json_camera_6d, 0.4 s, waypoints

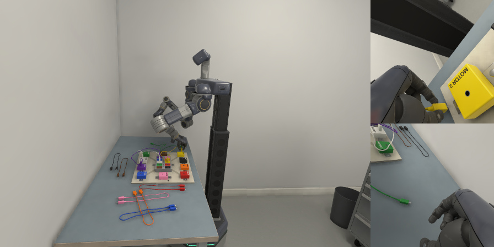R -248 -2 1875, 4 99 16, -76 13 -63, 15, tips 15 26 125, 15 69 126, 6 43 74, -10 40 66, -21 39 59. L -28 209 1629, -9 78 62, -99 -2 -12, 2, tips 16 -33 125, 16 -57 126, 7 -44 65, -10 -42 58, -22 -41 53. Base. Camera 1485, 5 -96 -27
{"right": {"position": [-0.248, -0.002, 1.875], "rotation": [0.647, 0.101, -0.756, -0.761, 0.133, -0.634], "gripper": 0.015, "thumb": [0.015, 0.026, 0.125], "index": [0.015, 0.069, 0.126], "middle": [0.006, 0.043, 0.074], "ring": [-0.010, 0.040, 0.066], "little": [-0.021, 0.039, 0.059]}, "left": {"position": [-0.028, 0.209, 1.629], "rotation": [0.080, 0.628, -0.774, -0.993, -0.020, -0.118], "gripper": 0.002, "thumb": [0.016, -0.033, 0.125], "index": [0.016, -0.057, 0.126], "middle": [0.007, -0.044, 0.065], "ring": [-0.010, -0.042, 0.058], "little": [-0.022, -0.041, 0.053]}, "base": [0.000, 0.000, 0.000]}

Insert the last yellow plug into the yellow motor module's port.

{"right": {"position": [-0.248, -0.002, 1.874], "rotation": [0.647, 0.101, -0.756, -0.761, 0.134, -0.634], "gripper": 0.015, "thumb": [0.015, 0.026, 0.125], "index": [0.015, 0.068, 0.126], "middle": [0.006, 0.043, 0.074], "ring": [-0.010, 0.040, 0.066], "little": [-0.021, 0.039, 0.059]}, "left": {"position": [-0.028, 0.183, 1.613], "rotation": [0.034, 0.645, -0.764, -0.996, -0.043, -0.080], "gripper": 0.000, "thumb": [0.017, -0.043, 0.122], "index": [0.018, -0.047, 0.123], "middle": [0.007, -0.045, 0.064], "ring": [-0.011, -0.042, 0.057], "little": [-0.022, -0.041, 0.052]}, "base": [0.000, 0.000, 0.000]}
